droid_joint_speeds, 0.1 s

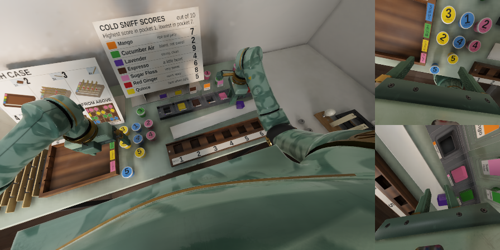R joints 26 25 -3 102 133 165 37, 448 -347 83, 0 0 -100, 97 -23 0, 33. L joints 47 47 -52 133 117 -139 124, 341 200 142, 0 0 -100, 0 -100 0, 110. Torso joints 337. Base. Camera 127 -20 573, 44 -14 -89, -30 -95 0

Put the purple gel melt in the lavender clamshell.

[-0.07, 0.01, 0.22, -0.07, 0.01, -0.11, -0.07, 0.51, 0.01, -0.01, -0.01, 0.00, 0.01, -0.01, 0.02, 0.00, 0.000, 0.000, 0.000, 0.00]
